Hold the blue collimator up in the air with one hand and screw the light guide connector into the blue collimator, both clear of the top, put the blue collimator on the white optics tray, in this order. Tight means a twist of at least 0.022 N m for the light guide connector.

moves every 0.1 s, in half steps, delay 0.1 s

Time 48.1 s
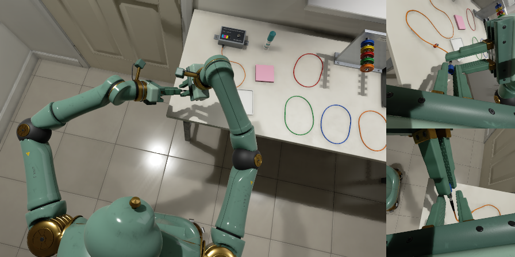C574 R487701341450586512486478596021e539691278 L484696340583550524553438442011e373682297

R502498499519510506500 L501498497405442472500
R500498500519510506500 L501500497405442472500e500498500
R499500498519512506500 L501498497405442472500
R499498498519512506500 L499498498402440471500
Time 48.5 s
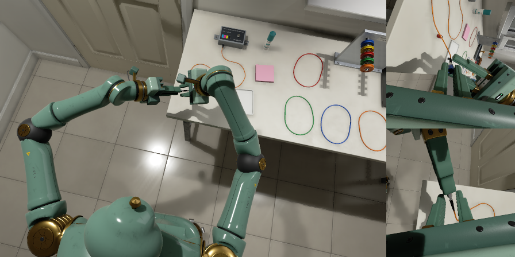C574 R487701342448581527494465593021e544698276 L484696340583550524548413516011e373682297

R500498500519512506500 L500500500404440471500
R500498500519512506500 L500500500405442472500
R502498499519510506500 L499498498405442472500
R501498497519510506500 L501496497402440471500
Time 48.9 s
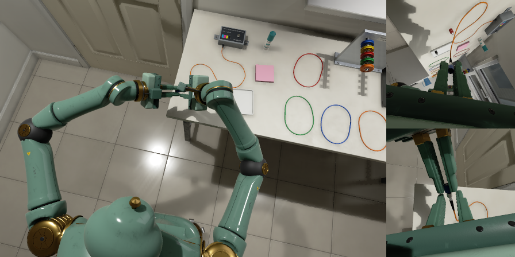C574 R487701342448574544505452587021e548706273 L484696340583550524508446584011e373683297

R499498498519512506500 L499498498402440471500
R500500500519512506500e500538487 L499500498402440471500e500500500
R500498500521510505500 L499498498402440471500
R499498498521510505500 L501498497405442472500
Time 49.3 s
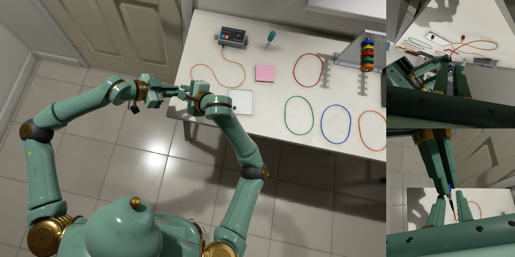C574 R487701342450564558514440579021e550714270 L484696340583550524462520590011e373684297

R499498498519512506500 L501500497405442472500
R500498500519512506500 L500498500403440473500
R500498500519512506500 L499498498402440471500
R499498498519512506500 L499498498402440471500
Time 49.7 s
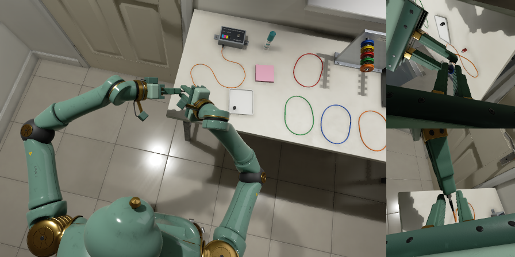C574 R487701342453553571523430567021e550721266 L484696340583550524444577530011e374685297

R499498498519512506500 L499498498402442471500e500502500
R499498498518510504487 L499498498410446474500
R501498497511506503500 L500498500445466485500
L500500500479488495500
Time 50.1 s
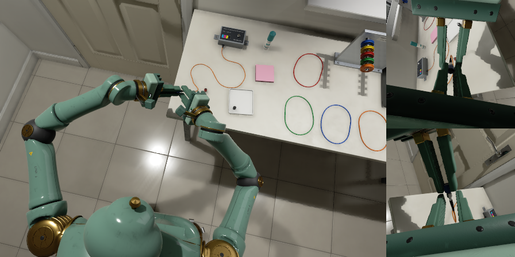C574 R487700342458540581531422555009e549728263 L484696340583550524467580449011e374686297

R500498500500500500497
L499500498500498500500
hold
L501498497507504501500
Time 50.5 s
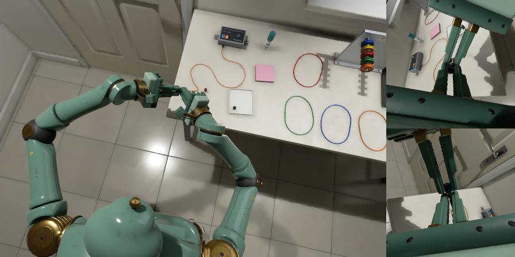C574 R487701342458539582532422554008e548729262 L484696340583550524472575440011e374686297

R499498498494496496500 L499498498542526512500
R499498498484490495500 L499498498577548523500
R499498498481488494500 L499498498592556527500
R499498498482490496500 L501500497596558529500
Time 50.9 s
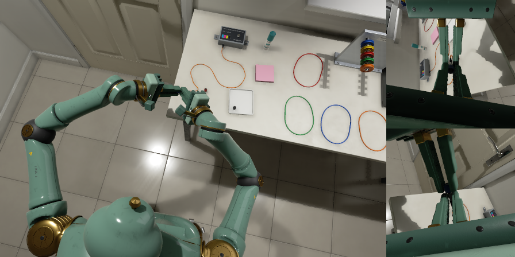C574 R487700342455546576527426561008e550724265 L484696340583550524454587482011e374686297

R499498498482490496500 L499500498596560529500
R499498498481488494500 L501500497596560529500
R499498498481488494500 L499500498598558529500
R499498498481488494500 L499500498598560529500
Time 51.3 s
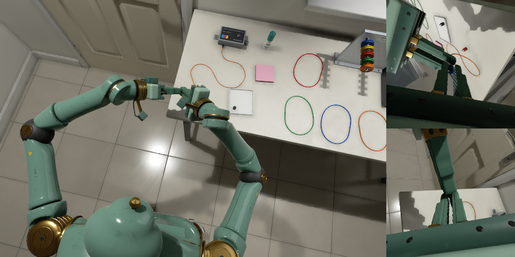C574 R487701342452557566520433572008e550718267 L484696340583550524446565554011e374685297

R499498498483490493500 L499500498596560529500
R501498497483490493500 L501500497597558531500
R501498497481490494500 L501498497599560530500
R499496498481488494500 L499498498596560529500
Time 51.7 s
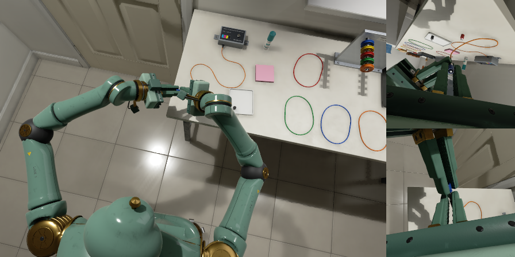C574 R487701342449568553510444582008e549711270 L484696340583550525474495596011e373684297

R499498498481488494500 L499500498596560529500
R499498498482490496500 L499500498596560529500
R499498498484490495500 L499500498596560529500
R499498498483490493500 L499498498596560529500
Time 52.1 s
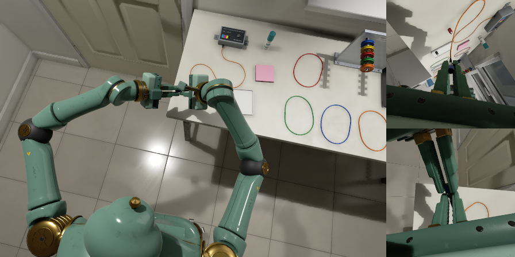C574 R487701342448576538501456590008e547703274 L484696340583550524522430568011e373683297

R501498497481488494500 L499498498598560529500e500492500
R501498497481490494500 L501498497592556527500
R499498498489494497500 L501498497556536516500
L501498497519512506500
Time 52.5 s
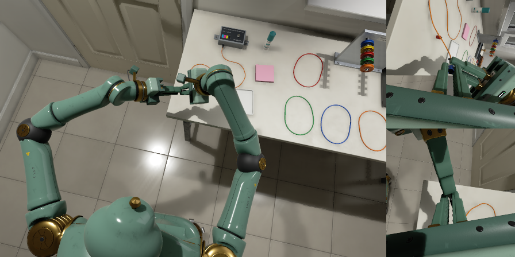C574 R487701342449583521491470595008e542695277 L484696340583550525554417485011e373682297

L501498497
hold
hold
hold
